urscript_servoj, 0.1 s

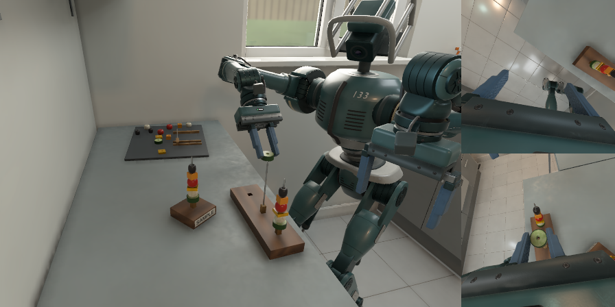R joints 107 23 -94 89 -67 48 -10, 515 73 205, 20 68 -71, 96 -29 0, 31. L joints 122 51 -106 70 -75 105 -161, 512 381 232, 0 0 -100, 0 -100 0, 110. Torso joints 274. Base. Camera 989 547 508, -55 -72 -42, -80 59 3
servoj([1.8609, 0.4028, -1.6407, 1.5472, -1.1744, 0.8457, -0.1790]) # right
rq_move(183) # right
servoj([2.1217, 0.8816, -1.8428, 1.2238, -1.3005, 1.8369, -2.8101]) # left
rq_move(0) # left
set_torso([0.274])
set_base([0.000, 0.000, 0.0000])

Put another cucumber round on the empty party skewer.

servoj([1.8477, 0.3946, -1.6488, 1.5444, -1.1875, 0.8300, -0.1773]) # right
rq_move(187) # right
servoj([2.1215, 0.8813, -1.8428, 1.2230, -1.3002, 1.8368, -2.8106]) # left
set_base([0.000, 0.000, -0.0001])
